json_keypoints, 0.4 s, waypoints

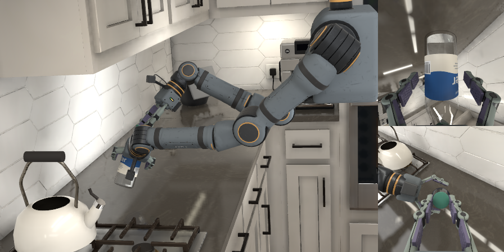R 672 -64 212, 58 49 -65, 60 -80 -6, 34. L 715 -30 105, 46 -70 -54, 88 28 39, 96. Camera 90 1671 678, 23 -94 -25, -97 -22 -8
{"right": {"points": [602.4, -123.7, 289.7, 656.0, -43.1, 213.8, 688.4, -85.8, 210.4]}, "left": {"points": [659.6, 54.3, 169.3, 766.1, -14.1, 127.7, 664.4, -46.4, 82.1]}}

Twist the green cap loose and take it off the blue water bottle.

{"right": {"points": [602.2, -124.1, 289.7, 660.3, -48.8, 213.9, 684.4, -80.5, 211.3]}, "left": {"points": [661.4, 51.0, 169.0, 768.3, -16.9, 127.4, 666.8, -49.4, 81.6]}}
